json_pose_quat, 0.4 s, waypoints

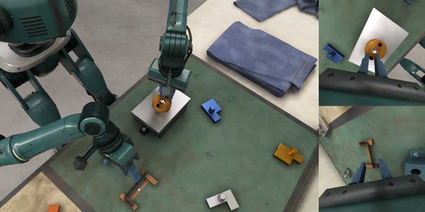R 579 -164 50, 50 0 -87, -87 0 -50, 36. L 507 79 93, 1 0 -100, -96 -29 -1, 17. Base. Camera 739 -323 746, -29 46 -84, 78 62 7
{"right": {"position": [0.579, -0.164, 0.050], "rotation": [0.184, -0.683, 0.683, -0.182], "gripper": 0.036}, "left": {"position": [0.507, 0.079, 0.093], "rotation": [0.002, -0.802, 0.597, -0.002], "gripper": 0.017}, "base": [0.000, 0.000, 0.000]}

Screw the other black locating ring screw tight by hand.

{"left": {"rotation": [0.002, -0.816, 0.578, -0.002], "gripper": 0.000}}
